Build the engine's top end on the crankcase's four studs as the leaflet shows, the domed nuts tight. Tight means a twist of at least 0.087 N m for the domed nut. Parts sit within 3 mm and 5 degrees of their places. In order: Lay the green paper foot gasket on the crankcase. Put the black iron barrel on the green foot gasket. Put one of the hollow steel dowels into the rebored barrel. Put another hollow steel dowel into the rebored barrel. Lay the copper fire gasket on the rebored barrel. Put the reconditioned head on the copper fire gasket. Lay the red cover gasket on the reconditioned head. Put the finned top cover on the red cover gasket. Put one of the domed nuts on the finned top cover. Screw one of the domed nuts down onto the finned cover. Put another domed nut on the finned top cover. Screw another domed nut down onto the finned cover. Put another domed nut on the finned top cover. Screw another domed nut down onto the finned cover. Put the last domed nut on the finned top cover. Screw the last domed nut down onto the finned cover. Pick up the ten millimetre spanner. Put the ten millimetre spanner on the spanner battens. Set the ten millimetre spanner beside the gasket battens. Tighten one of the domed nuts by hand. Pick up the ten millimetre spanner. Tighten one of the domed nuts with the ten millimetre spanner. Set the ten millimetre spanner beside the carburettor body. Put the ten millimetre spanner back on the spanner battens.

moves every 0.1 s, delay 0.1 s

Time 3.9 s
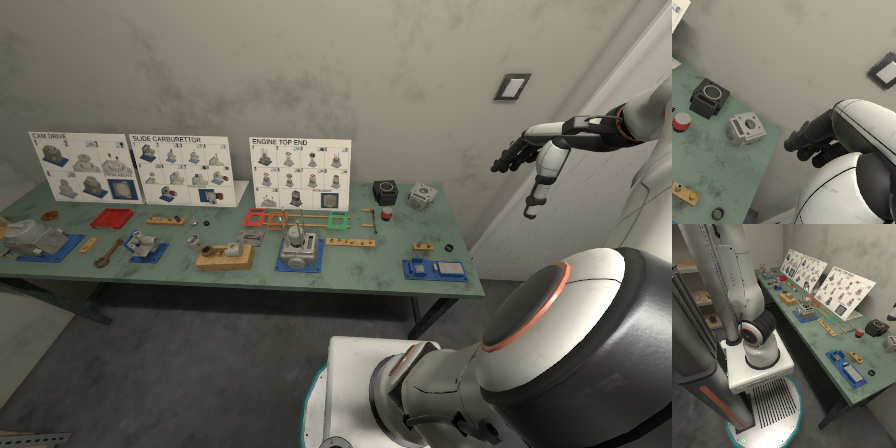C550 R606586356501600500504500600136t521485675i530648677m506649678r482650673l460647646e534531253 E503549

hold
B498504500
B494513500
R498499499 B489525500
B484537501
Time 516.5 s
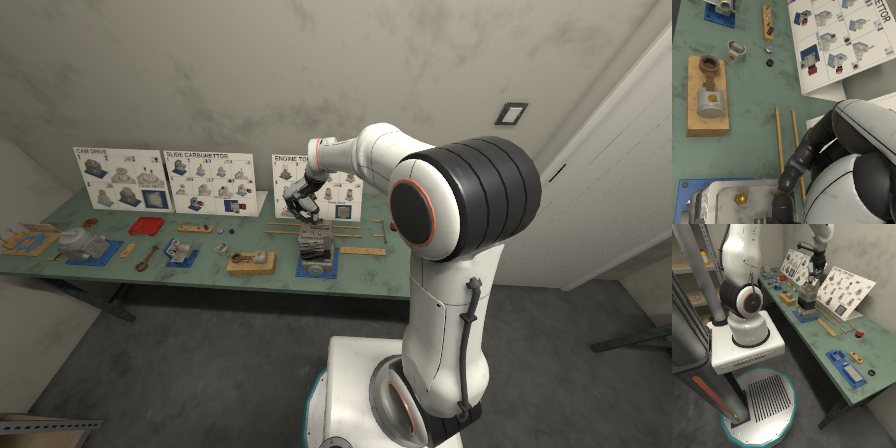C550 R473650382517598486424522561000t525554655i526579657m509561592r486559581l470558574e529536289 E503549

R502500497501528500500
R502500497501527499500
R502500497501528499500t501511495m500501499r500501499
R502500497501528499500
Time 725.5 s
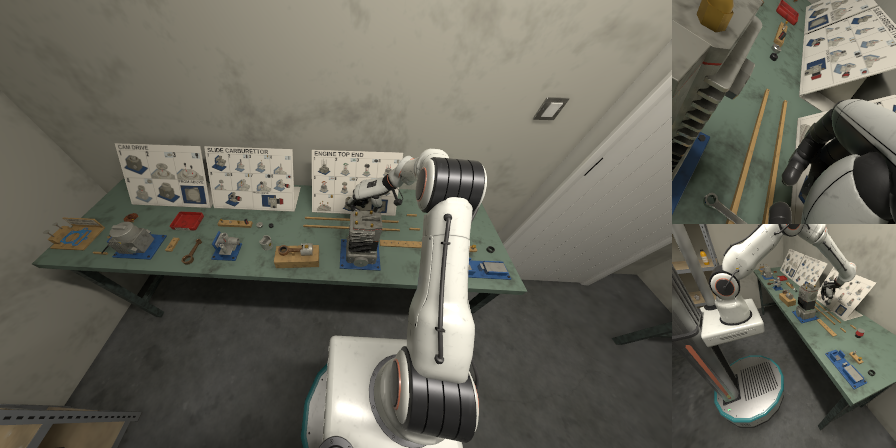C550 R529687426497600506404496526009t524545655i525589657m509562606r486557594l470555585e552569331 E503549

R507526503502504500500
R503513501502502500500
R501504500
hold
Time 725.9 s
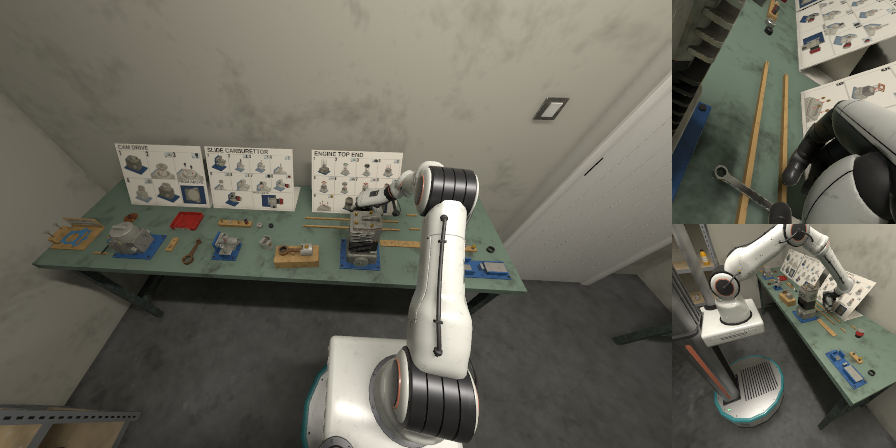C550 R532699428496600507406494533009t524545655i525589657m509562606r486557594l470555585e554576335 E503549

hold
hold
hold
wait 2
R500504499
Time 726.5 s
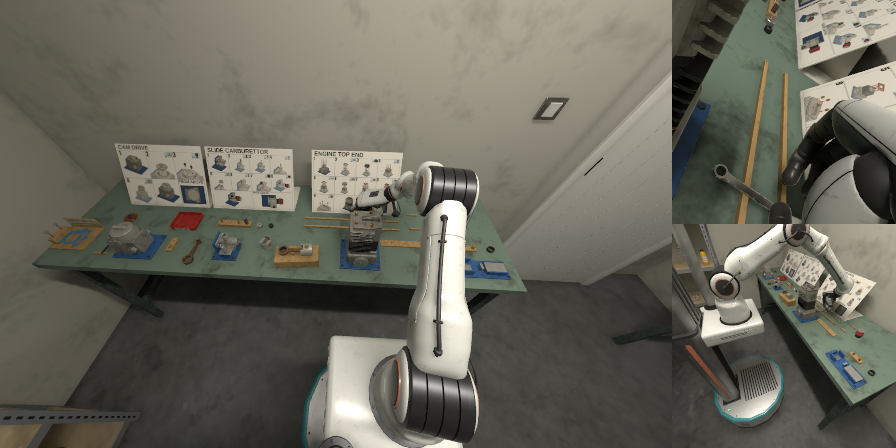C550 R532699428497600508406494533009t524545655i525589657m509562606r486557594l470555585e554575335 E503549

R500509499500501500500
R500512499
R500512498501501500500
R501511498501501500500
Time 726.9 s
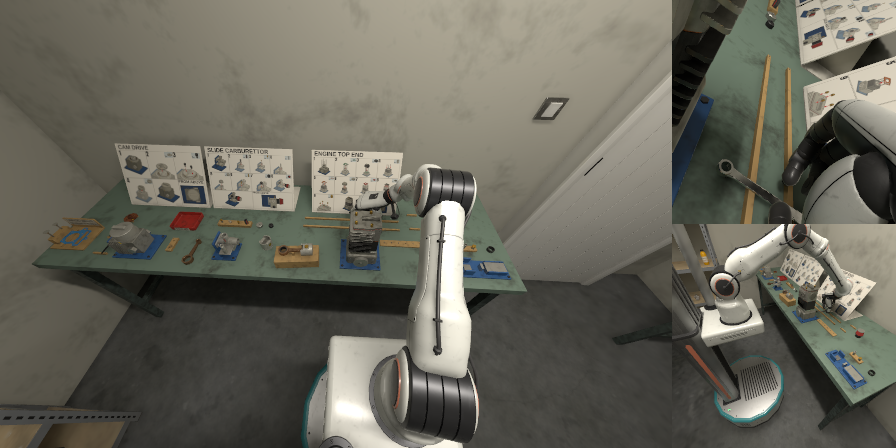C550 R532703428497600508406494534009t524545655i525589657m509562606r486557594l470555585e554577336 E503549

R501509498
R501505499
R500501499
hold
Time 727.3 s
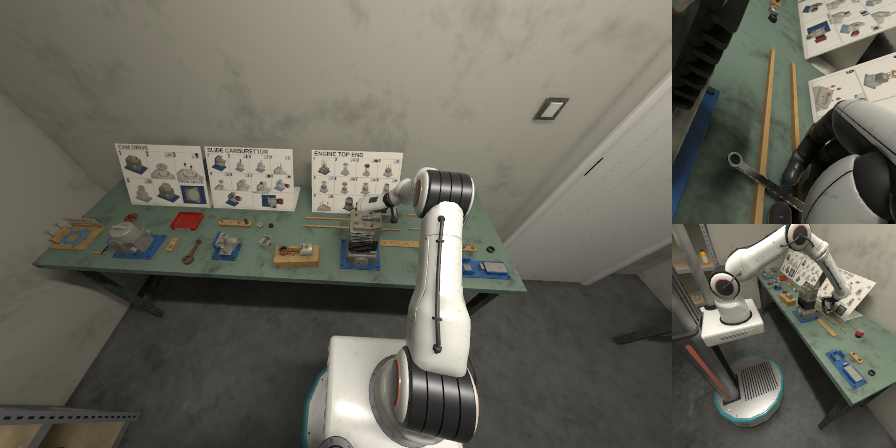C550 R532707428497600509406494535009t524545655i525589657m509562606r486557594l470555585e555579337 E503549

hold
Rt500504500i500497500
Rt500506500i501495500
Ri501495500
R500499499500501500500i501495500
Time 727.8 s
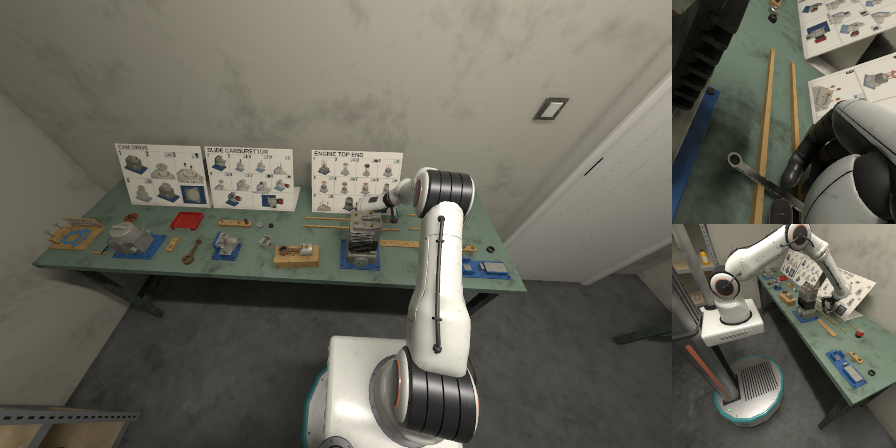C550 R532706428497600509406494535003t524549655i525586657m509562605r486557594l470555585e555579337 E503549

Rt500502500i500495500
Rt500502500i500495500
Rt500503500i500495500
Rt500499499i500499499
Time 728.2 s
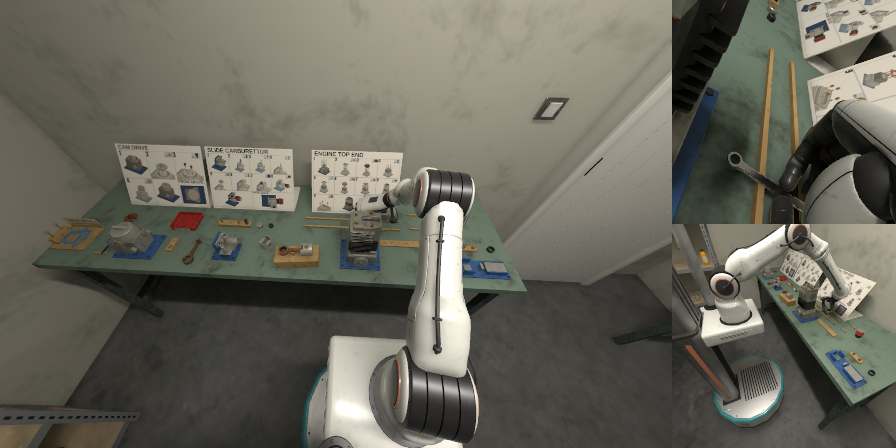C550 R532706428497600509407494535000t524552655i526581657m509562605r486557594l470555585e555579337 E503549

Rt501501499i501497498m500500498r500501498l500501498
Rt501502498m500499495r500500496l501500496
Rr500500496l501500496
Rt500503499m500500495r500500496l501501496
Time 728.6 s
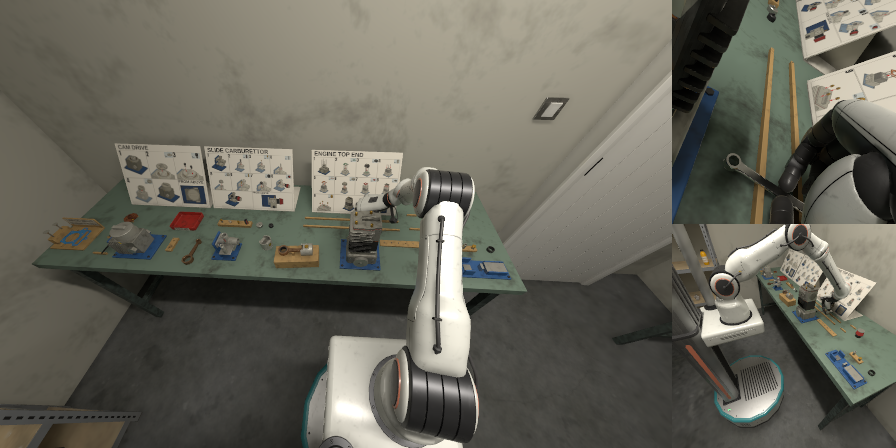C550 R532707428497600509407494535000t525551654i526579656m509561602r486557591l470556582e555579337 E503549

Rm500500495r500500496l501501496
Rr500501496l500501497
Ri500497499m500501496r500501497l500501497
Rr500501497
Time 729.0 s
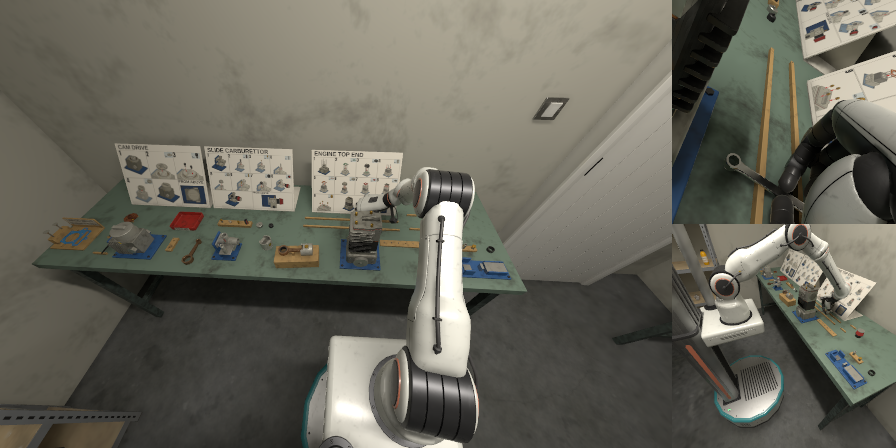C550 R532707428497600509407494535000t525552654i526579656m509561597r486557587l470557578e555579337 E503549

hold
Rt500503499r500502498
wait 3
R501498499
R501492497
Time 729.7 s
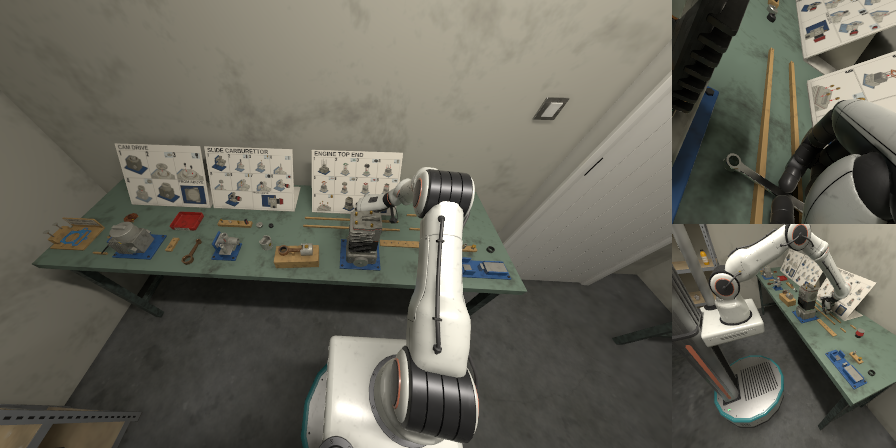C550 R532706428497600509407494535000t524552654i526579657m509562595r486559584l470558576e555579337 E503549

R503486495
R514482491
R527484486
R542489483
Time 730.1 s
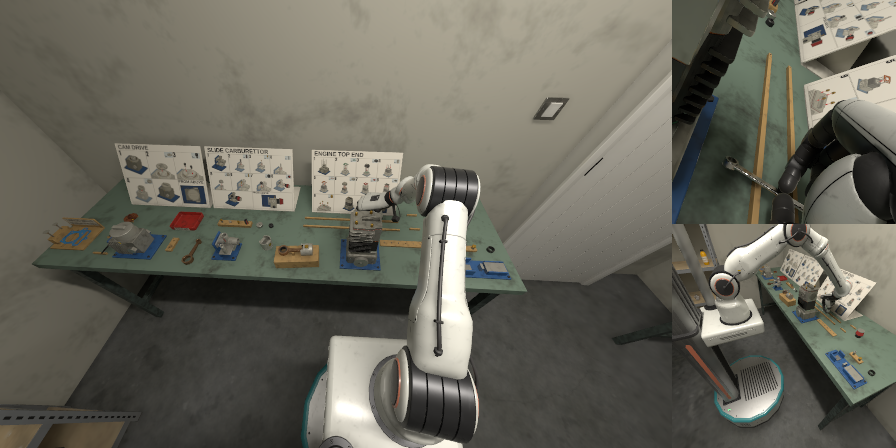C550 R535702426497600509407494535000t525554654i526578657m509562595r486559584l470558576e556575334 E503549

R550496480
R552498475
R548500468499502500500
R540501460499504500500
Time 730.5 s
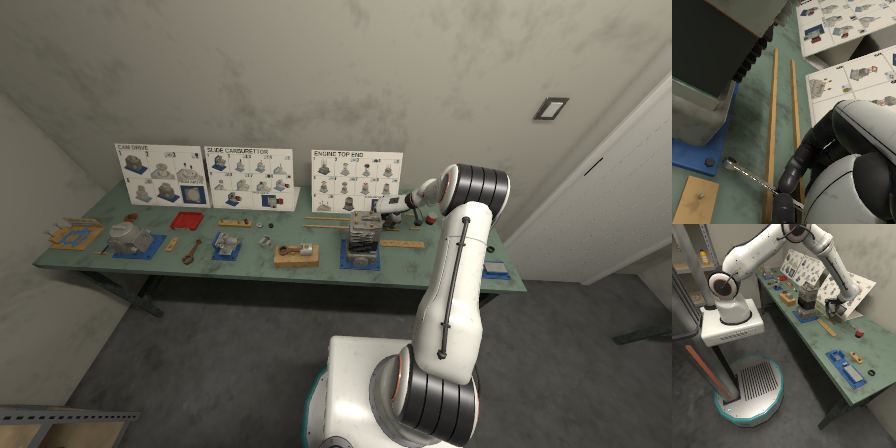C550 R554699418497599510407493535000t525554654i526578657m509562594r486559584l470558576e565571329 E503549

R533502452499506500500i500497499
R525503448499507500500
R521504446499507499500
R519504444499507499500t500502500
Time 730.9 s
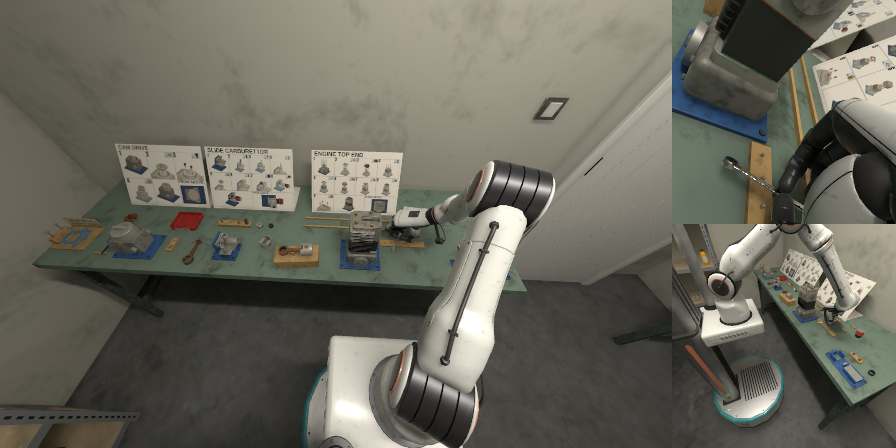C550 R569700399497599510410493543000t525554654i526578657m509562594r486559584l470558576e572563320 E503549

R519504445499507500500
R518504446498507500500
R517505448498506500500i501496498
R513506456499504500500
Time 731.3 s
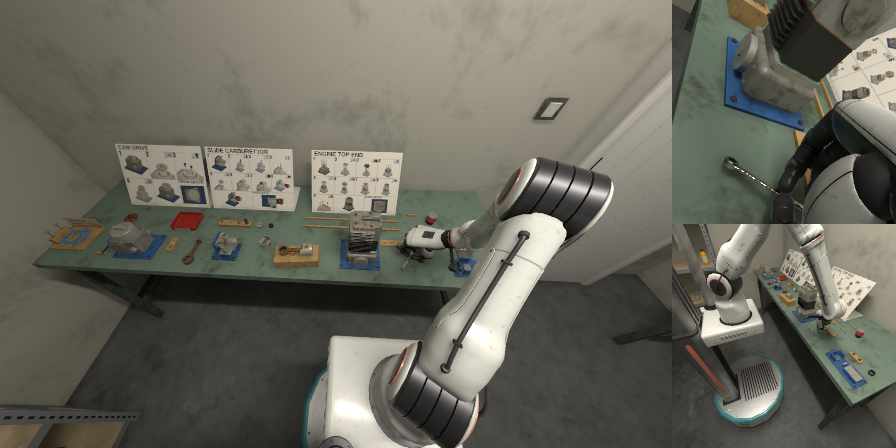C550 R578702377498599511415493553000t525554654i526578657m509562594r486559584l470558576e577555309 E503549

R510507465
R507508471
R505508476
R502508483
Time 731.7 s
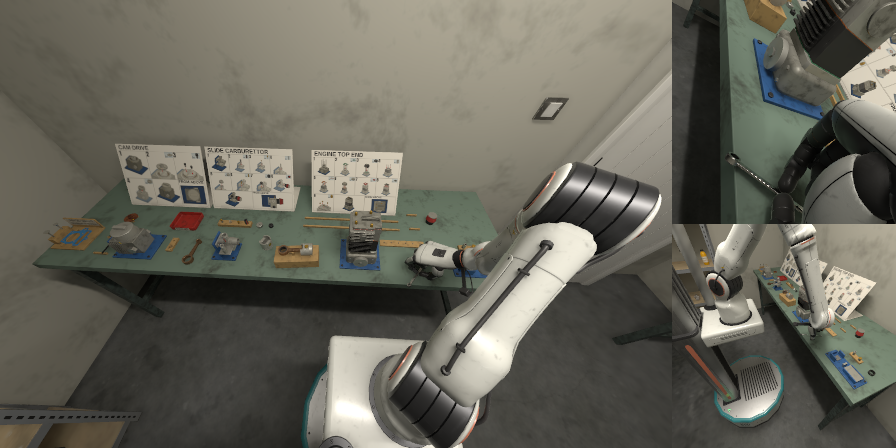C550 R583705361498599511418492556000t525554654i526578657m509562594r486559584l470558576e582553303 E503549

R501507491
R500504496
hold
hold
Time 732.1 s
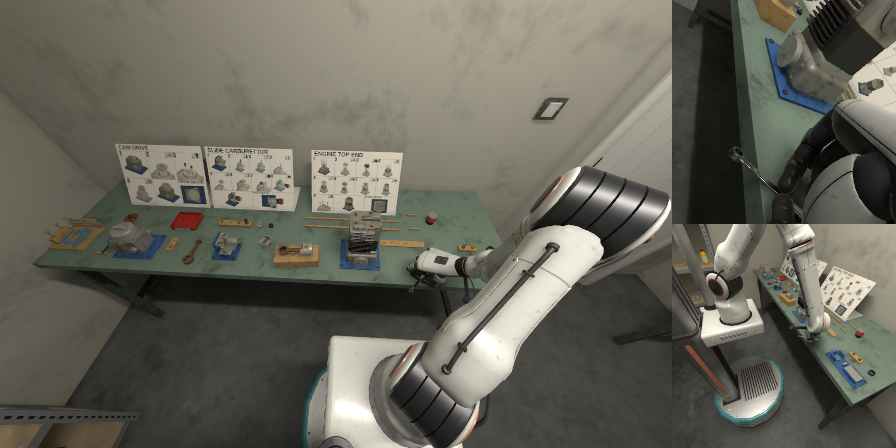C550 R584708356498599510417493556000t525553654i526578657m509562594r486559584l470558576e584554302 E503549

hold
Rt500501499i500498499
Rt500501500i500499500
Rt500499500i500501500
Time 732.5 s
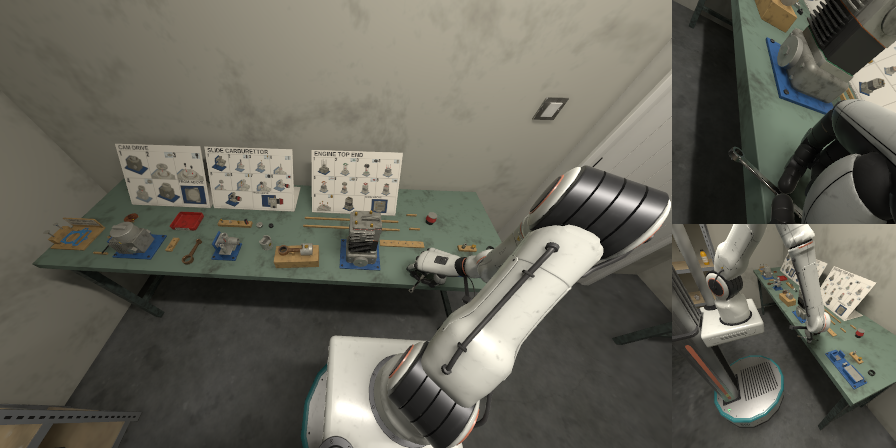C550 R584708356498600510417493556000t525553654i526578656m509562594r486559584l470558576e583554302 E503549

Rt500498500i500502500
Rt500497500i500503500
Rt500496500i500504500
Rt500490500i498511500m500500503r500499503l500499502
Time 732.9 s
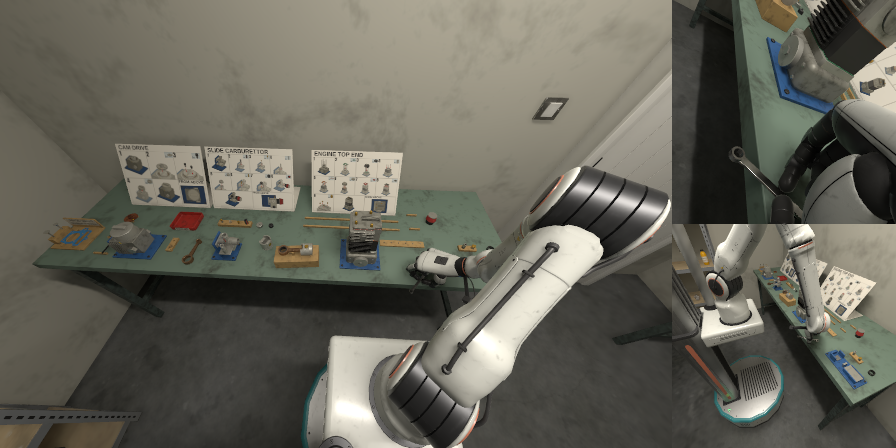C550 R584708356498600510417493556000t525552654i526580656m509562594r486559584l470558576e584554302 E503549

Rt500488501i498513501m500500507r499501505l500500504
Rt500489501i498511500m500500508r499500505l500500504
Rt500492501i500502500m499500507r499501505l500500504
Rt500494502i500498500r500500503
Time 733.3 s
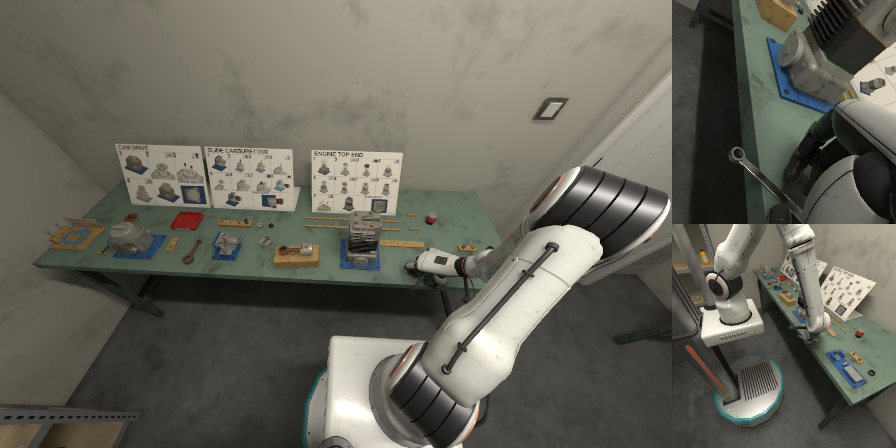C550 R584708356499600510417493556015t524541654i524593656m509562602r485559589l469557580e583554302 E503549

Rt500496502m500500503r500500503l500500502
Rt500498502i500498500r500499502l501499502
R500501499500500500500m500500501
Rt500499502r500499501
Rt500500502r500499501l501499501
Rr500499501
R500501499t500500502
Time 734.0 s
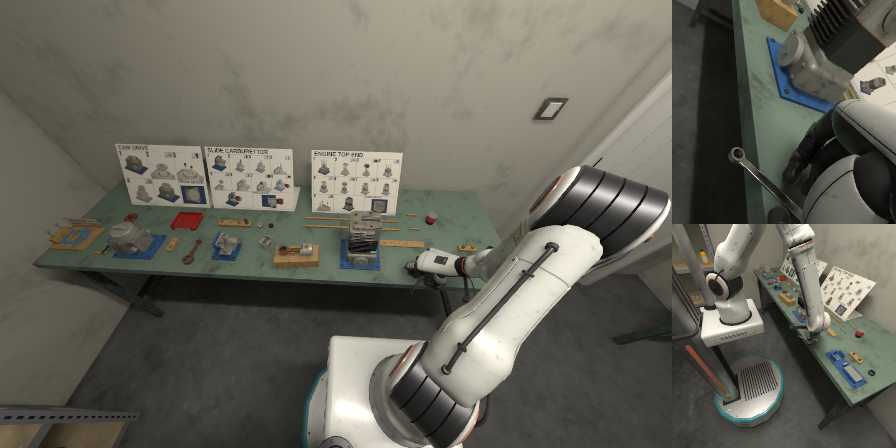C550 R584708356499600509417494556014t524540655i525590657m509562605r486557593l470555585e583554302 E503549

R502502497t500500502
R503502496t500501502
R504501495
R504501495t500498502
R504501495
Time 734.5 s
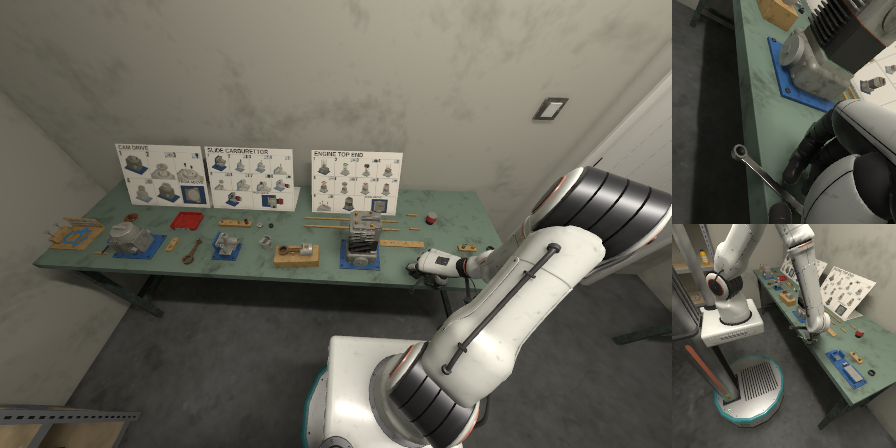C550 R586708355499600509417494556010t524544655i525590657m509562605r486557593l470555585e584554301 E503549

R504501495t500496501
R504501495t500495501
R502498497t500495501
R499493500t500496501
